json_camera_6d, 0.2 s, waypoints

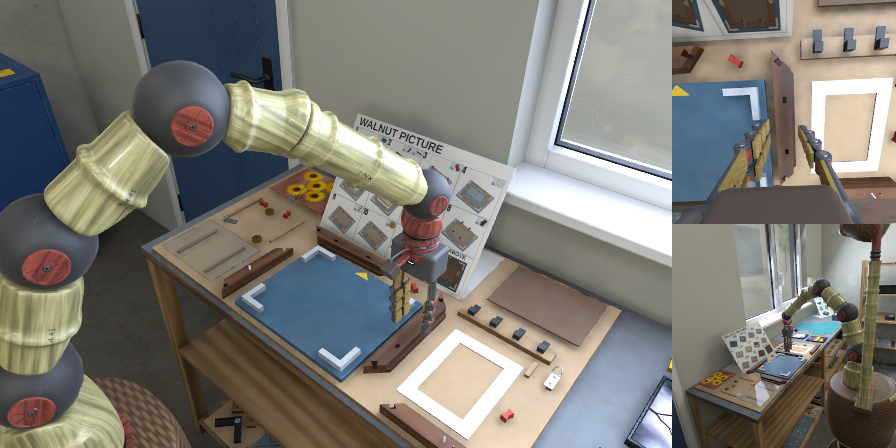R 149 177 1024, 1 82 58, 73 38 -56, 46. Camera 1597, -2 -81 -58
{"arm": {"position": [0.149, 0.177, 1.024], "rotation": [0.679, -0.433, 0.593, 0.734, 0.384, -0.560], "gripper": 0.046}}

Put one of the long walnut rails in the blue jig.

{"arm": {"position": [0.149, 0.193, 1.035], "rotation": [0.673, -0.442, 0.593, 0.739, 0.379, -0.557], "gripper": 0.046}}
